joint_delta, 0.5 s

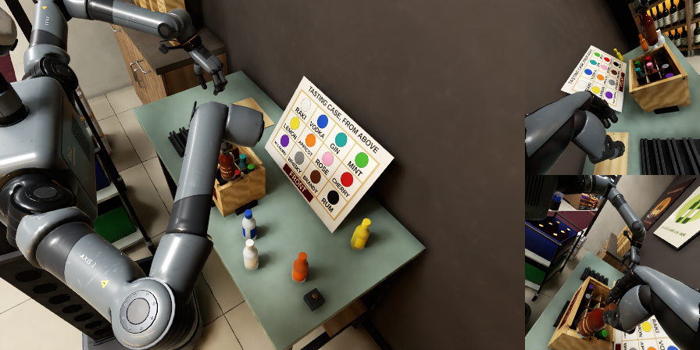R joints 62 74 -42 125 121 -61 -29, 453 -56 303, 0 17 -99, -2 99 17, 10, tips 17 31 123, 24 56 124, 6 59 124, -14 43 56. L joints 36 106 -38 123 116 -45 -22, 502 306 221, 0 1 -100, -67 75 0, 34, tips 16 -21 124, 26 -72 124, 6 -72 124, -13 -40 66. Torso joints 654. Base. Camera 348 -656 911, 21 60 -77, 94 -34 -1

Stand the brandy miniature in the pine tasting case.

R531367423489415520515490t501519494i499492498m500489495r500500500 L501501501501500499502499t500500500i500500500m500500500r500500500 B500500500
